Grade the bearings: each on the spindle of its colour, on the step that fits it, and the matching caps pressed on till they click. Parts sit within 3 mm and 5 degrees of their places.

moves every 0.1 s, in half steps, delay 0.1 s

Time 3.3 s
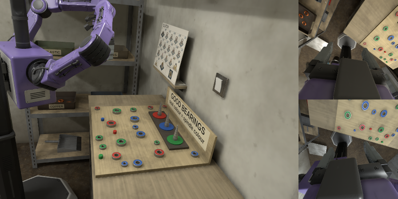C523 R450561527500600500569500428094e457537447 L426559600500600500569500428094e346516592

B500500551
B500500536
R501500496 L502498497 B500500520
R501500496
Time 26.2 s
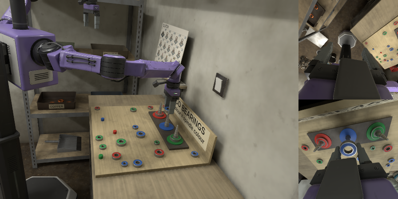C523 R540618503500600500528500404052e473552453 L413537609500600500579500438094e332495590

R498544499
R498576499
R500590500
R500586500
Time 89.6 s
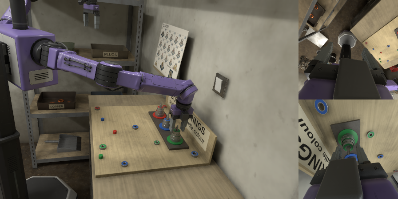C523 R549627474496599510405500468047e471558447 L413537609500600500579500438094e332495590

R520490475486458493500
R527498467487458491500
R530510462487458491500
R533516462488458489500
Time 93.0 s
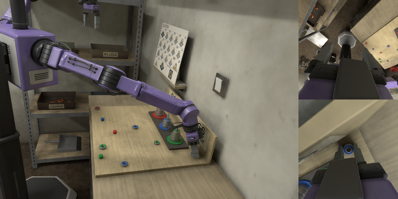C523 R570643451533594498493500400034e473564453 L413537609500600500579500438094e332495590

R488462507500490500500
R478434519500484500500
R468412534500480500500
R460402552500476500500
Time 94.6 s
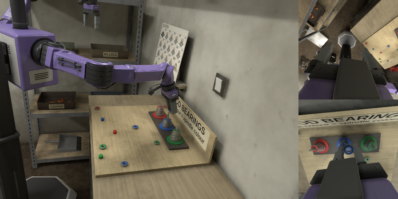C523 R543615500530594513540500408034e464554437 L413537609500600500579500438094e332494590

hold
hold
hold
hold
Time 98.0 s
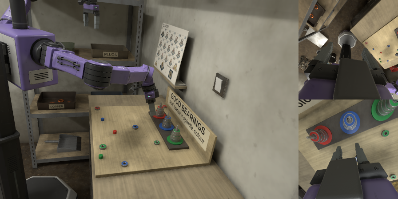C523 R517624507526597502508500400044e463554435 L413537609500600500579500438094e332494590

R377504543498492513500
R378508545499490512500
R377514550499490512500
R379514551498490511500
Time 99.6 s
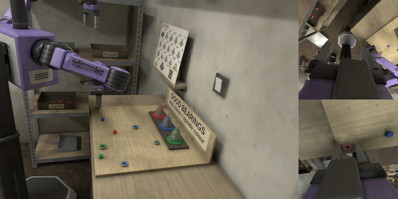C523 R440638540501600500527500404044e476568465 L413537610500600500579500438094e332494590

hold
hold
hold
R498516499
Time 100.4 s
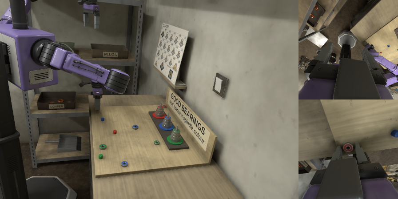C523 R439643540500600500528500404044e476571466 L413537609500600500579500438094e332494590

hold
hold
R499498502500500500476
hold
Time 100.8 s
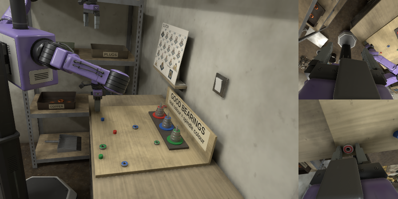C523 R439644540500600500528500404041e476572467 L413537609500600500579500438094e332494590

hold
R500500500
R503498499
R510484500
R523468498
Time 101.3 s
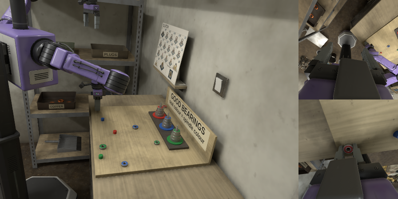C523 R439644540500600500528500404030e476572467 L413537609500600500579500438094e332494590

R551450496
R579442493
R602440492
R614442492
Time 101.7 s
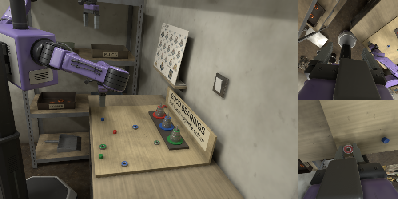C523 R449635540500600500528500404030e475567462 L413537609500600500579500438094e332494590

R618448490
R622452491
R622458491
R622460491
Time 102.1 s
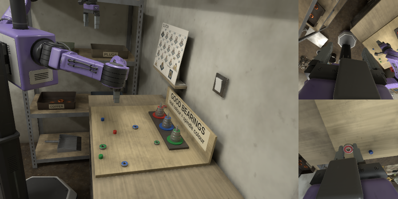C523 R469626538500600500528500404030e474561455 L413537609500600500579500438094e332494590

R624464492e498498496
R624466492
R625474490
R627476491
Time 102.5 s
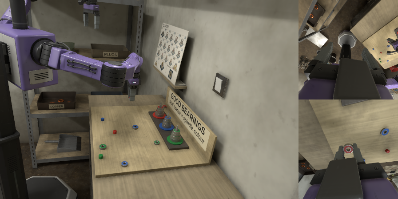C523 R491620536500600500528500404030e474560454 L413537609500600500579500438094e332494590

R627480491
R627484491
R627490491
R622498491e513510552
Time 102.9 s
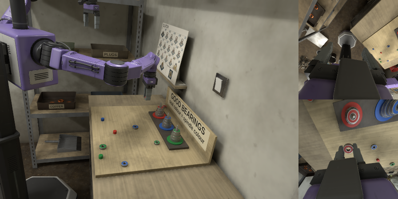C523 R513617535499600500528500404030e475560459 L413537609500600500579500438094e332494590

R601504493e511514551
R574508494
R540506498
hold
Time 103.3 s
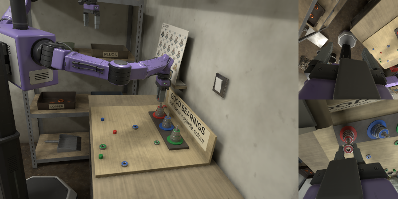C523 R530617533500600500528500404030e477561467 L413537609500600500579500438094e332494590

hold
hold
hold
R500500500
hold
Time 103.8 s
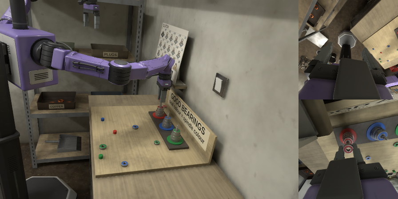C523 R531618533501600500528500404030e478562469 L413537609500600500579500438094e332494590

R500504500
R500514500
R500524500
R500532500
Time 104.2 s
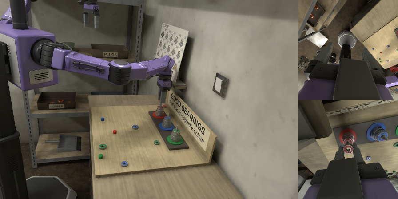C523 R531619533500600500528500404030e478562469 L413537609500600500579500438094e332494590

R499532502
R500532500
R500522500
R498514499
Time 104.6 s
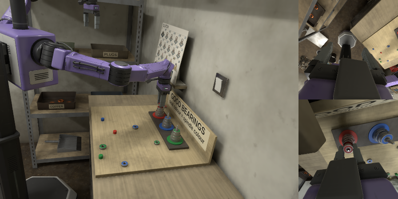C523 R532625534500600500528500404030e477563469 L413537609500600500579500438094e332494590

hold
hold
hold
R498504499499500502514
hold
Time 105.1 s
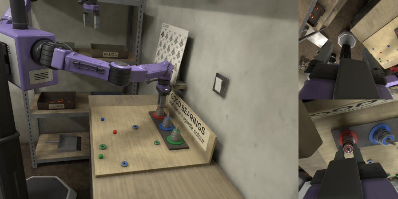C523 R532625534501600500528500404030e477563469 L413537609500600500579500438094e332494590

hold
hold
R500488500
R500472500
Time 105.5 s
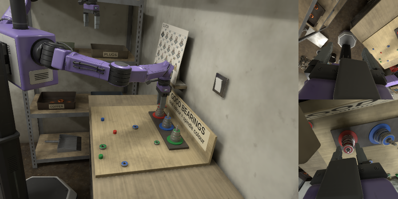C523 R531626533500600500528500404044e477564469 L413537609500600500579500438094e332494590

R500466500
R500480500
hold
hold
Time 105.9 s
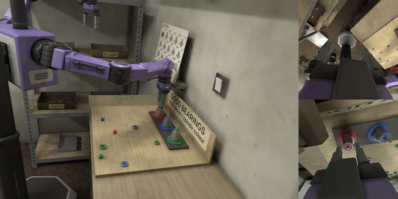C523 R531621533500600500528500404044e478562469 L413537609500600500579500438094e332494590

hold
R500502500500500500474
hold
hold
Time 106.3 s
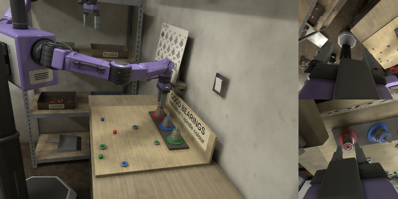C523 R532622534500600500528500404027e478562469 L413537609500600500579500438094e332494590

hold
hold
R500508500
R500518500
R500526500
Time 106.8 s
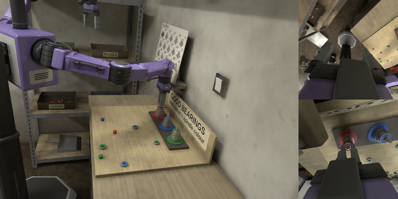C523 R532623534500600500528500404018e478562469 L413537609500600500579500438094e332494590

R500528500
R500536500
R500542500e498520503
R500540500
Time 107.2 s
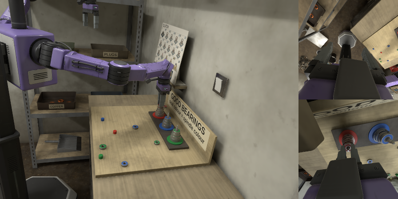C523 R531624534501600501528500404019e478563470 L412537609500600500579500438094e332494590

hold
hold
hold
R500512500
R498494499
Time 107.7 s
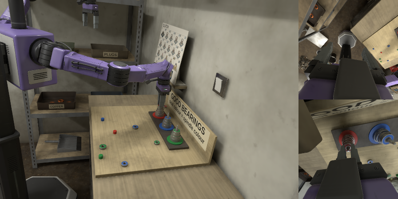C523 R531625534502600501527500404019e477564470 L412537609500600500579500438094e332494590

R487486491
R470482480499500502526
R444488455
R424500434
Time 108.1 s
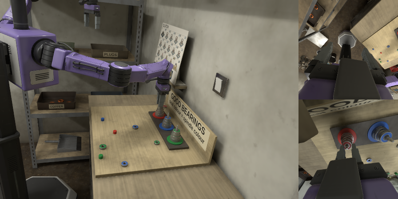C523 R529623532500600500528500404039e477563467 L414537610500600500579500438094e332495590

R419518416
R421530410
R426540406
R425544408
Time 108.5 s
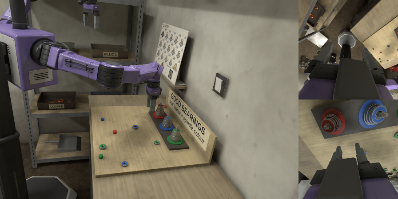C523 R515626518501600500528499404044e472559450 L413537609500600500579500438094e332494590

R426546409
R429548416
R445544431e457472449
R460536452e472476469
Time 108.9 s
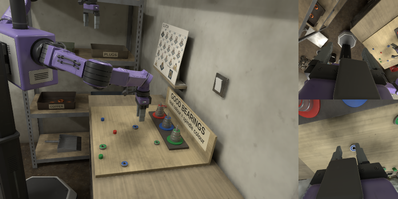C523 R503634502501600500528500404044e463554435 L413537609500600500579500438094e332494590

R479522474
hold
hold
hold
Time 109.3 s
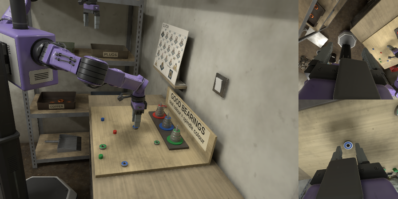C523 R499638498500600500528500404044e459551431 L413537609500600500579500438094e332494590

hold
R500516500
R500530500
R500538500
R499528502
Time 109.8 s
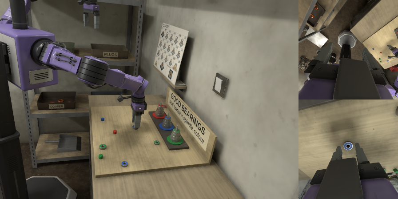C523 R499640497500600500528500404044e460551432 L413537609500600500579500438094e332494590

R500516500
hold
hold
R500500500500500500476
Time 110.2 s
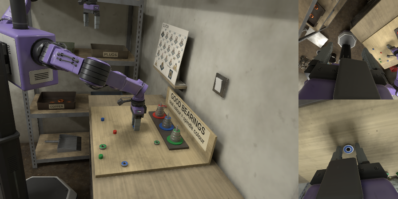C523 R499644498500600500528500404044e461552433 L413537609500600500579500438094e332494590

hold
R500500500
hold
R500498500
R504482501
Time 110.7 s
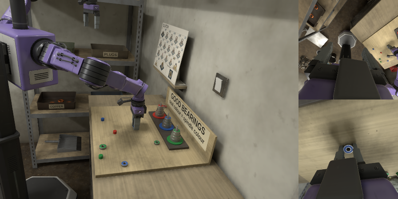C523 R499644497500600499528499404030e461552433 L413537609500600500579500438094e332494590

R512462503
R534436506
R557420509
R580412510
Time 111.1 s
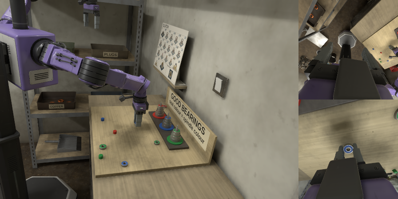C523 R502637498500600500528500404030e460552432 L413537609500600500579500438094e332494590

R592416514
R601426515
R607434517
R611448517
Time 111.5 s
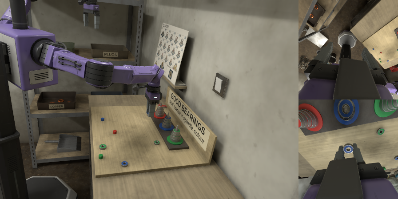C523 R518623500499600500528500404030e464554436 L413537609500600500579500438094e332494590

R611464517
R595484513
R571500509
R540506505
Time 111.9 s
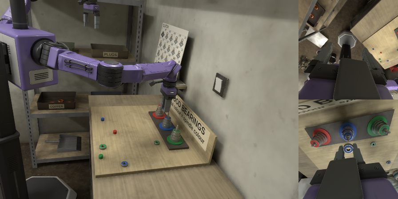C523 R536617503499600500528500404030e471558449 L413537609500600500579500438094e332494590

hold
hold
hold
hold
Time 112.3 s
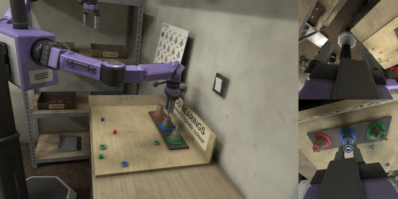C523 R540617503500600500528500404030e473559453 L413537609500600500579500438094e332494590

R502510501
R502520501
R502530501
R500532500
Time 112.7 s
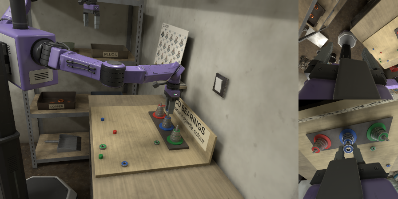C523 R540620503500600499528499404030e473559453 L413537609500600500579500438094e332494590

R500532500
R498528499
R498518499
hold
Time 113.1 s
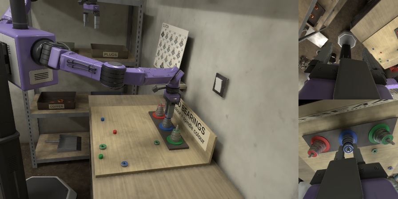C523 R540625504500600500528500404030e474560454 L413537609500600500579500438094e332494590

R500504500
hold
hold
R500504500500500500514
hold
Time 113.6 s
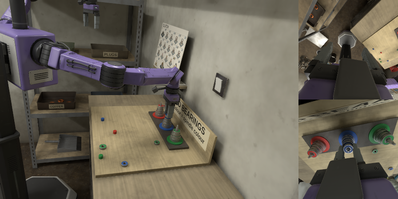C523 R540625504500600500528500404030e474560454 L413537609500600500579500438094e332494590

hold
hold
R498496499
R497480501
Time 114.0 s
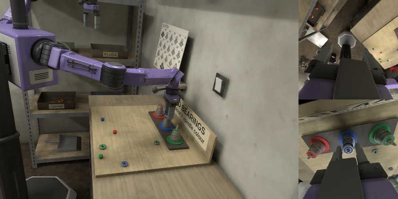C523 R540626504500600500528500404044e473560454 L413537609500600500579500438094e332494590

R497466501
hold
R500488500
hold
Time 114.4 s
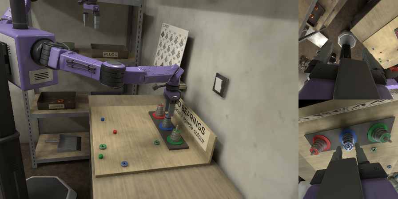C523 R540621503500600500528500404044e473559453 L413537609500600500579500438094e332494590

R500502500502500501474
hold
hold
hold
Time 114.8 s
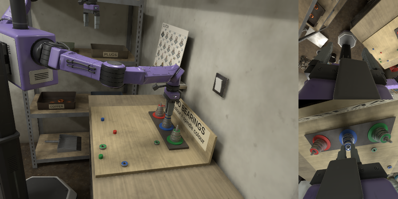C523 R540622503500600500528500404018e473559453 L413537609500600500579500438094e332494590

R500502500
R500510500
R500520500
R500526500
R500528500
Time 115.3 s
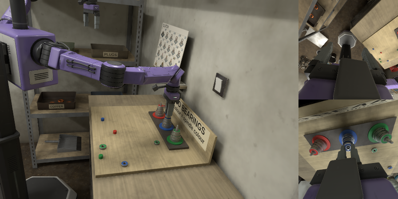C523 R540623503500600500528500404018e473559453 L413537609500600500579500438094e332494590

R500534500
R500540500
R500538500
hold
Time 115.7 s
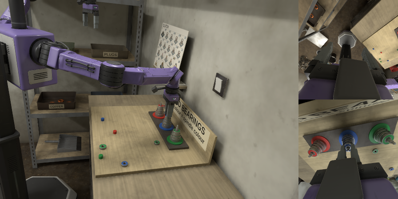C523 R540625504501600501527501404018e473560453 L412537609500600500579500438094e332494590

R501534498
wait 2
R501514498
R497494498
R482488490
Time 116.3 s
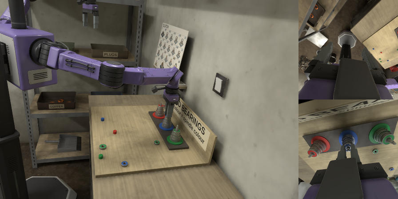C523 R540625504501600501527500404018e473560454 L412537609500600500579500438094e332494590

R461484479499500502526
R430490457
R405498441
R392512427500500500500e435458400 Le501498498
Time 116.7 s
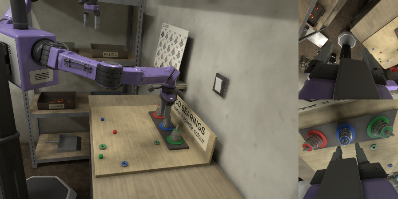C523 R533623499500600500527500404044e471558447 L413537609500600500579500438094e332494590

R391520422
R393524418
R393526418
R391526419
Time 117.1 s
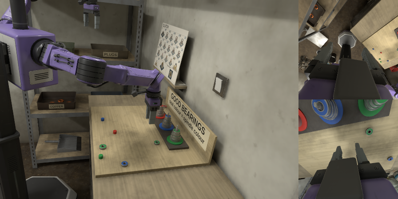C523 R514627486501600500527500404044e458550430 L413537609500600500579500438094e332494590

R391526419
R391528419
R393530418
R393528418
